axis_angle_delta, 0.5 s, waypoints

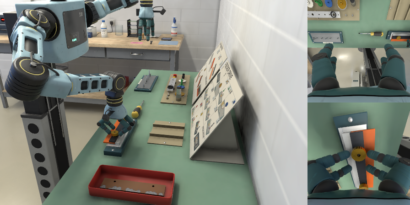R 343 -215 42, 0 0 -100, -99 11 0, 31, tips 19 -24 109, 19 24 109, -19 23 109, -19 -23 109. L 381 199 355, 0 0 -100, 0 -100 0, 112, tips 19 66 131, 19 -66 131, -19 -66 131, -19 66 131. Base. Camera 638 -1050 577, -16 90 -41, 98 18 0

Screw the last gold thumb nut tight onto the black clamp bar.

right position: -2.0 -1.2 0.0; rotation: 0.00 0.00 1.00 76.4; thumb: 0.0 0.0 0.0; index: 0.0 0.0 0.0; middle: 0.0 0.0 0.0; ring: 0.0 0.0 0.0
left position: 0.0 0.0 0.0; rotation: -0.93 -0.37 0.07 0.1
base: 0.0 0.0 0.0
